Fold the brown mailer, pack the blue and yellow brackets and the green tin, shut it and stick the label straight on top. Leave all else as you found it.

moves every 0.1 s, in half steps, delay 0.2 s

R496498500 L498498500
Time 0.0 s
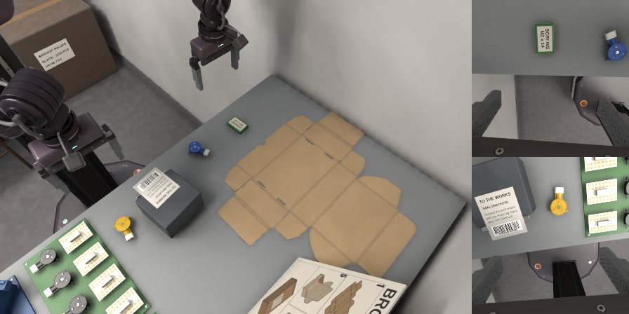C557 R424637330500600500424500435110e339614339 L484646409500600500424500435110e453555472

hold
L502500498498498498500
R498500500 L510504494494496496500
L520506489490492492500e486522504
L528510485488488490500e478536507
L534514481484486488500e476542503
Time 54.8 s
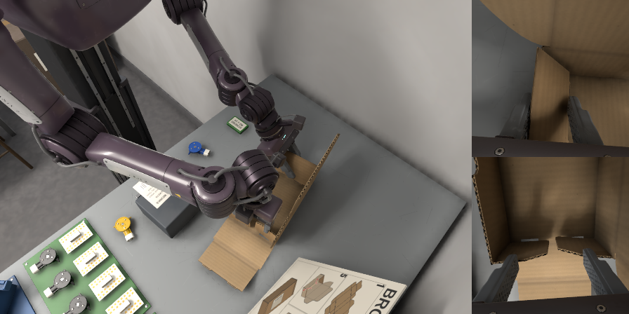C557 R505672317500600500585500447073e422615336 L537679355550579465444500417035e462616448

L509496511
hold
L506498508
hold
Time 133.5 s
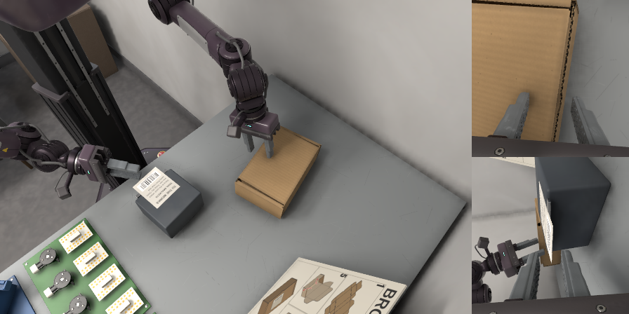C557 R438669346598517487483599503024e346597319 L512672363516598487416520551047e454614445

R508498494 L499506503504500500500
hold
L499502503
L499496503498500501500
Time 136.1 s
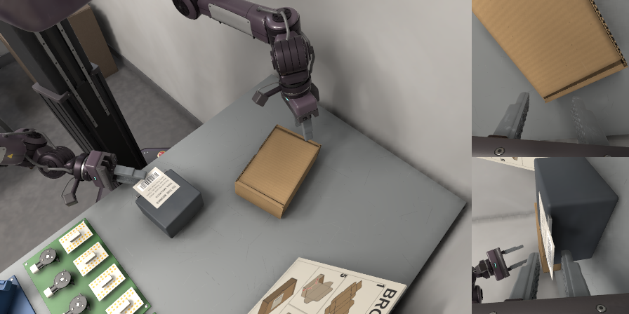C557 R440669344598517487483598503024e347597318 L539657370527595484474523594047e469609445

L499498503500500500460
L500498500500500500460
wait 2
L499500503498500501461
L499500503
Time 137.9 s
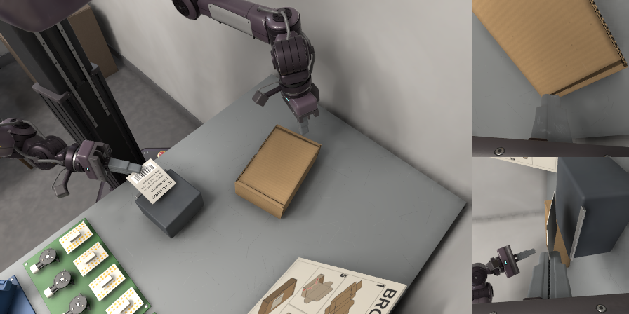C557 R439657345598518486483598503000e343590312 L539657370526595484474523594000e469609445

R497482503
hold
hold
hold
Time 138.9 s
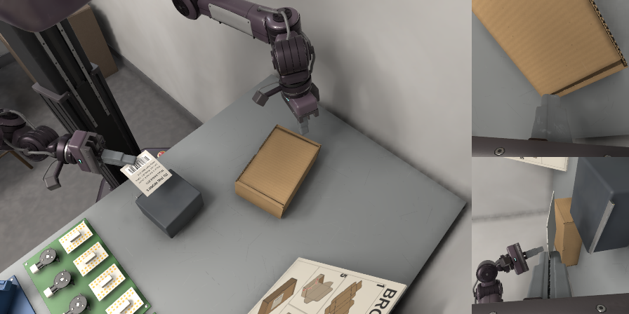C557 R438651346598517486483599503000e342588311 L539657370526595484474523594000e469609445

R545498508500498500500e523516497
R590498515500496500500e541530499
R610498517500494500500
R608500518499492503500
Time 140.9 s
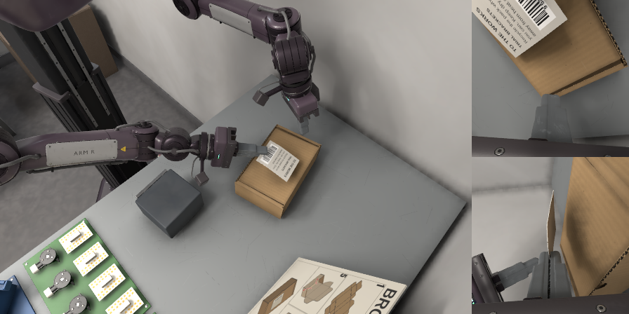C557 R515659357598519501481598500000e388610324 L539657370526595484474523594000e469609445

hold
R497500499
R497498499
Re508498494
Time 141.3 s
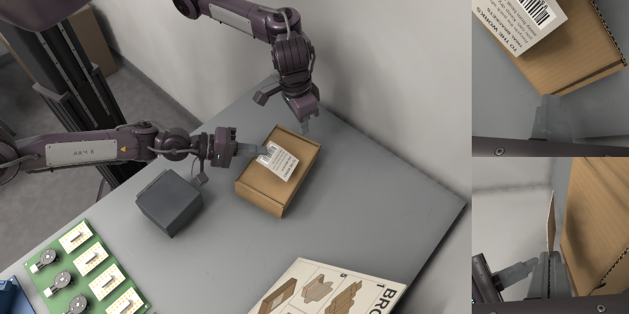C557 R515659357598519501481598500000e388610324 L539657370526595484474523594000e469609445

R498498501
hold
R498508501 L491500484
R500526500499500503500 L473506455500502500500
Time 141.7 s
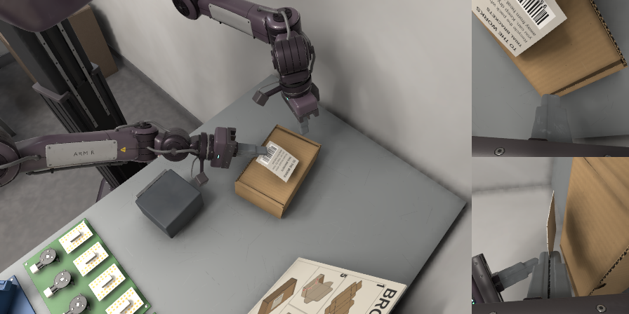C557 R515659356598519501481598500000e388610324 L539657370526595484474523594000e469609445

R502532499500500504500 L462510434500504500500
R500526500500500504500 L461510427500504500500
R498516501 L464512433
R498510501 L466516443499502498500
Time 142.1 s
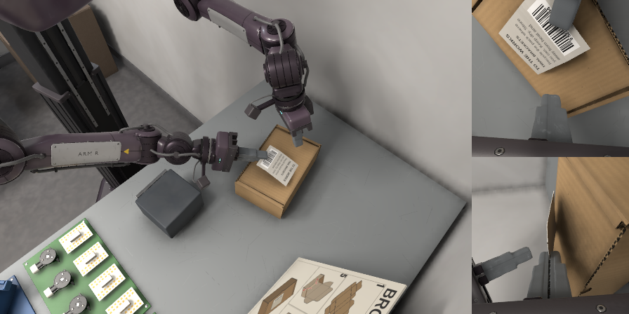C557 R515665356598522501478598500000e390610326 L532660356525595484476522595000e471608440

R498506501 L475526459
L487538480500502500500
L496538495
L498530501
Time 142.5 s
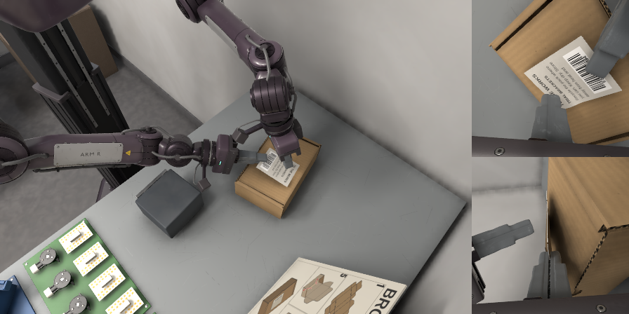C557 R515667356598522501478598500000e390611327 L528665348526595484477522595000e473606436

L498518501
L496514502
L496512502
hold
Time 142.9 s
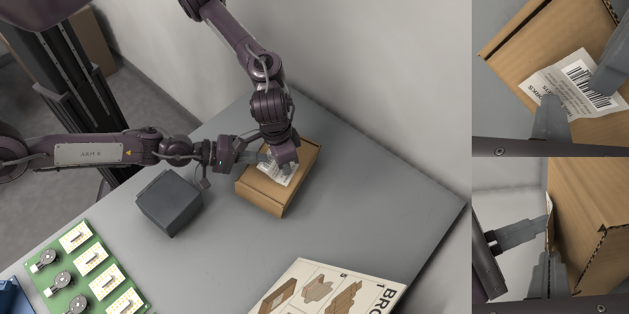C557 R515667356598522501478598500000e391611327 L528670348526595483478523595000e474605436

hold
R500500500
hold
hold
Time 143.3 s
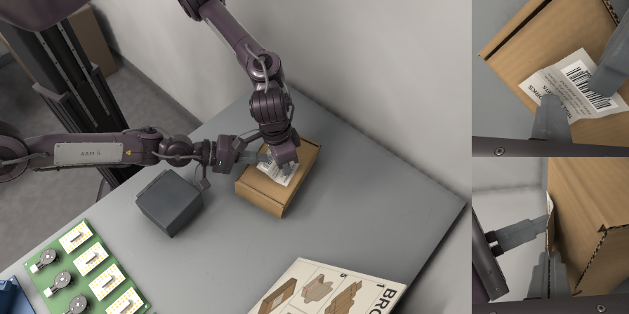C557 R515667356598522501478598500000e391611327 L528670348526595483478523595000e474605436

hold
R500498500500500500513
hold
hold
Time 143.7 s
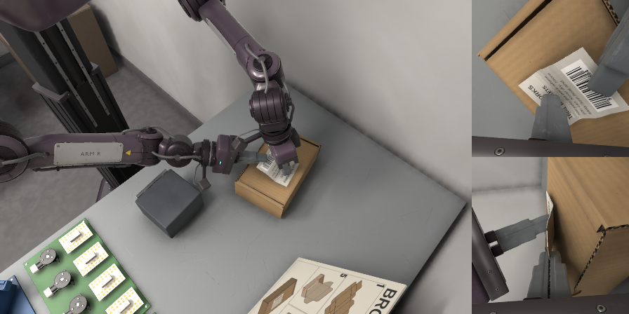C557 R515667356598522501478598500000e391611327 L528670348526595483478523595000e474605436

hold
R496498502
R487494506
R475492513
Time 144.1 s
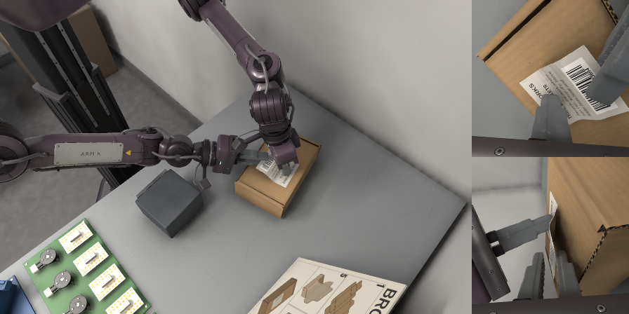C557 R515667356598522501478598500013e391611327 L528670348526595483478523595000e474605436

R460492524 L496506502
R450488526499500503500 L495496502
R444476522499498503500 L492478506
R442464508495496504500e459482461 L485468511
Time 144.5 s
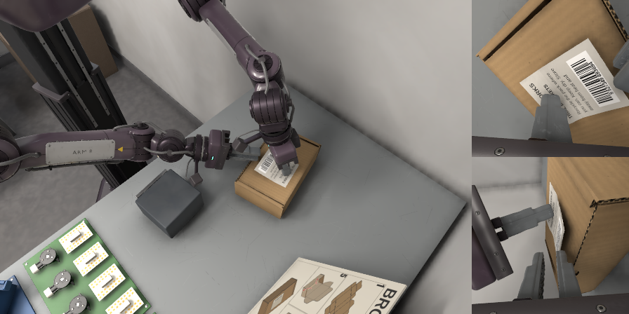C557 R508665360597523501477597500013e384611326 L528670348526595483478523595000e474605436

R446452482493494510500e460464435 L471476517
R452446460493490514500 L466496522
R455444452491488515500 L479514516
R458446451491490515500 L492524508
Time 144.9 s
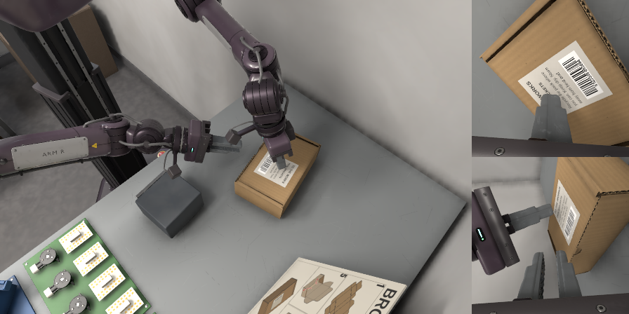C557 R496655357595530505470595495013e374604313 L522666351526595483478523595000e471608440

R463450455493490514500 L497526503
R470460467493492510500 L499520503
R483478486
L497498503
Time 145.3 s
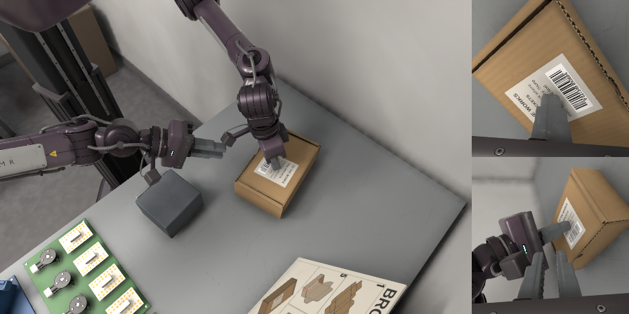C557 R488645348591540509461591487013e366591300 L522671352526595483478523595000e471608441

R503500501500500500500 L492478506
L483466512
L472474521
L467494524
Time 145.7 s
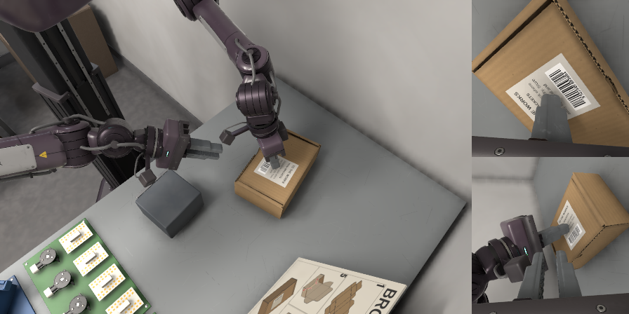C557 R488644347591540510461591486013e366590299 L520667353526595483478523595000e469609442

L477512517
L491524509
L499528503
L501520502
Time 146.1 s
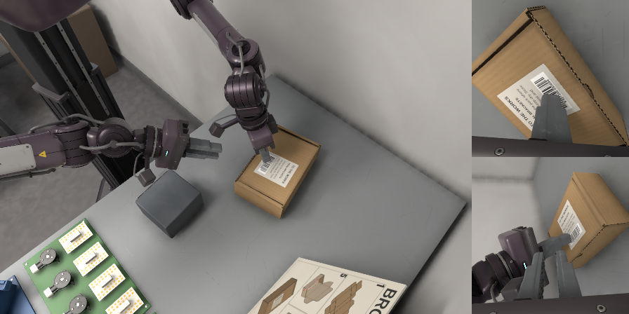C557 R487644347591540510461591486013e366590299 L515669356526595483478523595000e467610447

L499508503
L497500503
L497486503
L499478503
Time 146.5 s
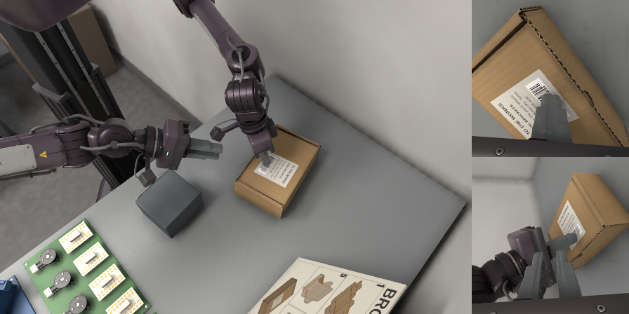C557 R487644347591540510461591486013e366590299 L515671356526595483478523595000e468610447

L500482500
L499494503
hold
hold
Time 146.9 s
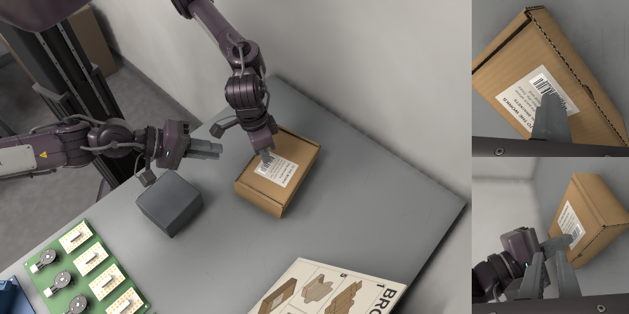C557 R487644347591540510461591486013e366590299 L515668356526595483478523595000e467610446

hold
hold
hold
R500498504
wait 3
R492486497500500500540 L507474532498486501540
R483474492500500500540 L516452561495472504540
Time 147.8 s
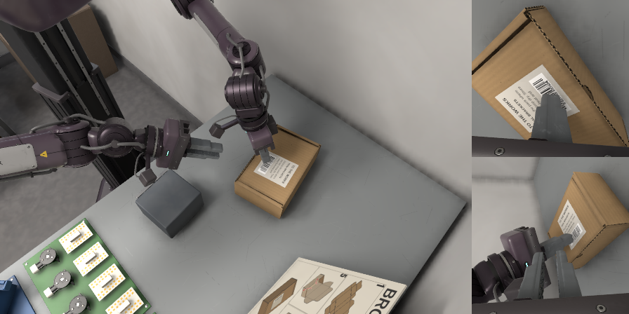C557 R488644347591540510461591486013e366590300 L515668356526595483478523595000e467610447

R479470492500500500540 L520444574496466506540
R480472494500500500540 L520444574498466505540
R484478494500500500540 L522446574498466505540
R492486497500500500539 L523450571498466505540
